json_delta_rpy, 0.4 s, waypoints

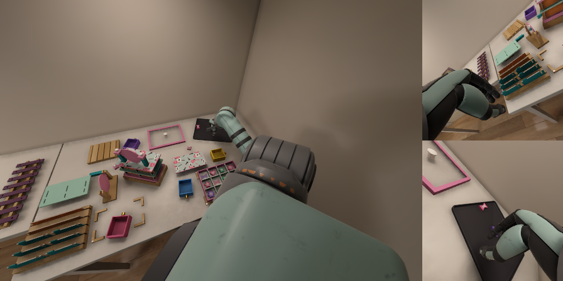R 323 -565 82, 0 1 -100, 79 -62 -1, 9, tips 13 24 104, 13 54 105, 5 37 62. L 423 238 195, 0 0 -100, -93 38 0, 14, tips 13 -26 105, 17 -52 106, 3 -52 106. Base. Head -59 46. Camera 65 -70 637, 31 -59 -75, -85 -52 5

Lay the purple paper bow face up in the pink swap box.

{"right": {"position": {"x": 38.2, "y": -62.3, "z": -0.5}, "rotation": {"roll": -0.5, "pitch": 0.3, "yaw": -26.8}, "thumb": {"thumb_x": 0.1, "thumb_y": -0.5, "thumb_z": 0.0}, "index": {"index_x": -0.1, "index_y": 0.1, "index_z": 0.0}, "middle": {"middle_x": 0.0, "middle_y": 0.0, "middle_z": 0.1}}, "left": {"position": {"x": 0.2, "y": -0.1, "z": -0.1}, "thumb": {"thumb_x": 0.0, "thumb_y": 0.2, "thumb_z": 0.0}, "index": {"index_x": 0.0, "index_y": -0.7, "index_z": 0.0}}, "head": {"pan": 0.1, "tilt": 0.0}}
